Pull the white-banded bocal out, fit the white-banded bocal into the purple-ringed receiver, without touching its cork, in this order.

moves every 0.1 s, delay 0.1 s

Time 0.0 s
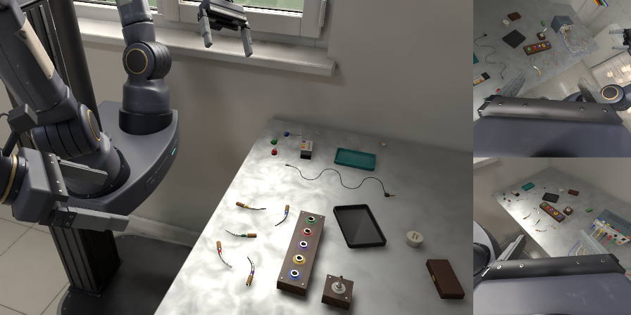C536 R456600359573557537548495412110e401535408 L496592486517559421420462454110e416542564

hold
R505504504501501500500
R514510510501503501500
R525517515502505501500
R532522518503507501500
R536525520503508501500
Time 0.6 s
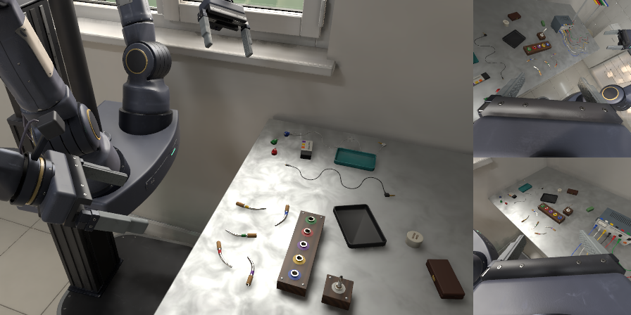C536 R464605364575557534543497410110e400535409 L496592486517559421420462454110e416542564

R537525520503508501500 L499499501
R537526519503508502500
R538527517503508502500
R538527516503508501500
R539528515503508501500
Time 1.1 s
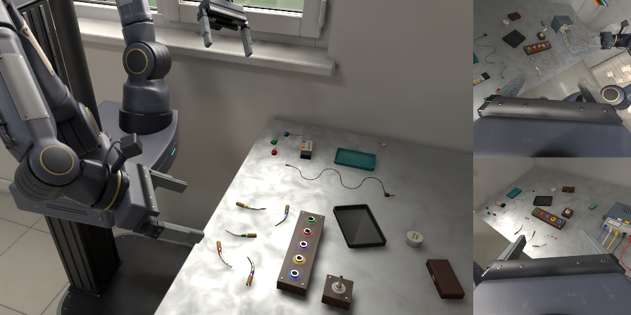C536 R484620373578557527530504405110e401536406 L496592486517559421420462454110e416542564

R539528514503508501500
R539527512503508501500
R540528511503508502500
R540528509503508501500
R537525507503508501500
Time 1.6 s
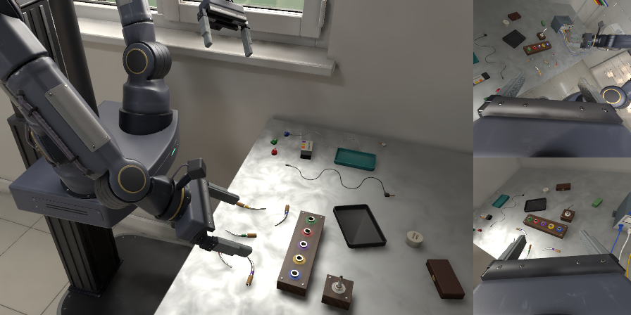C536 R505635380579558520516511402110e411541392 L496592486517559421420462454110e416542564

R533523506503507501500
R527518505502506501500
R522515503501505500500
R514509502501503500500
hold
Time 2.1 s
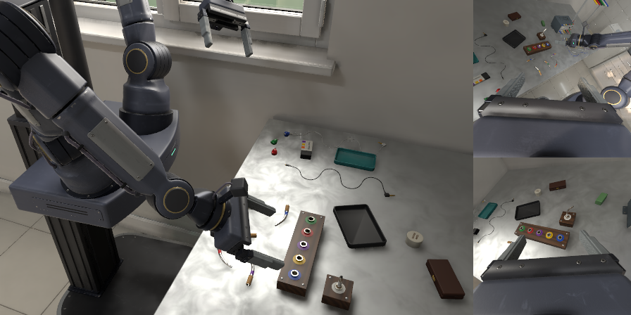C536 R521646383580558514506515401110e424550380 L496592486517559421420462454110e416542564

hold
R499499500
hold
R502501499500500500485
R509505495500502500500
R518511491500504500461
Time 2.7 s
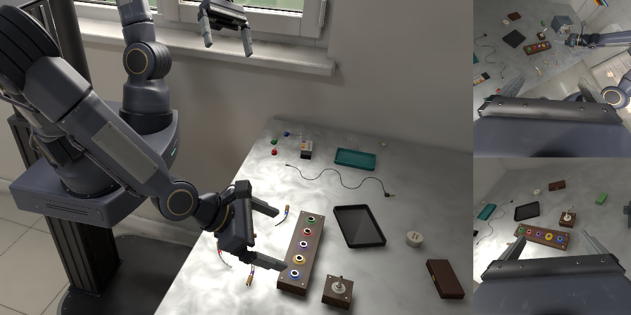C536 R522646383580558513505516401110e426551379 L496592486517559421420462454110e416542564

R528516488500505500500
R534520486500506500460
R536523486500506500473
R535522488499506499478
R532520491499505499500 L499500501
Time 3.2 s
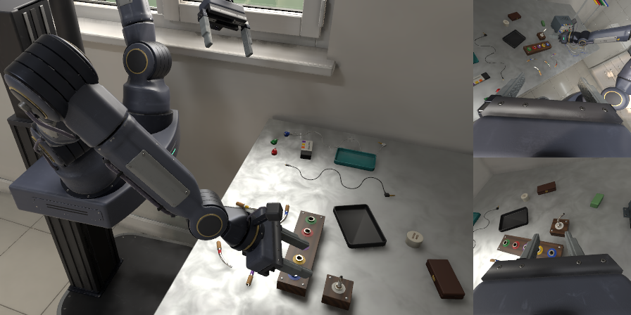C536 R537656376581559507496516401046e440560375 L496592486517559421420462454110e416542564

R527517495499504500500
R521514497500502500500
R515509499
R511508499
R508505500
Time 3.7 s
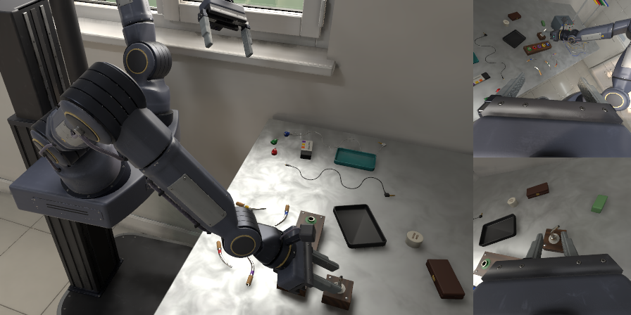C536 R550665374581558502491516402037e454569375 L496592486517559421420462454110e416542564

R505503500
R502501501
hold
hold
R499499500500500500464
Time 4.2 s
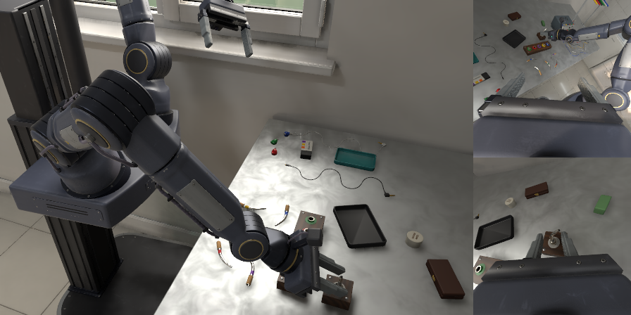C536 R553667374581558502491516402037e456572375 L496592486517559421420462454110e416542564

hold
hold
hold
hold
hold
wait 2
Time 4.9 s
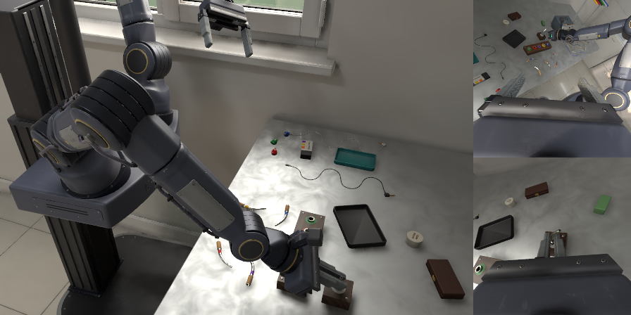C536 R553667374581558502491516402007e456572375 L496592486517559421420462454110e416542564

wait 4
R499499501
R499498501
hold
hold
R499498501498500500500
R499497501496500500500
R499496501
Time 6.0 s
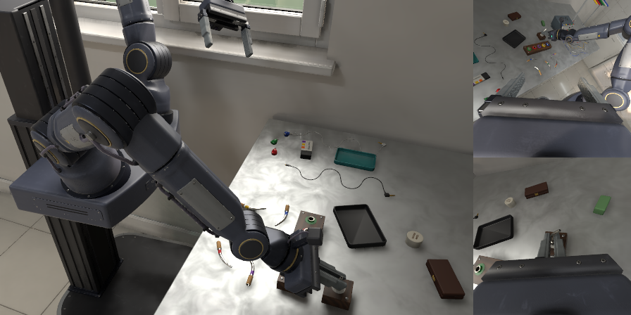C536 R553667374581559501491514401007e457571377 L496592486517559421420462454110e416542564

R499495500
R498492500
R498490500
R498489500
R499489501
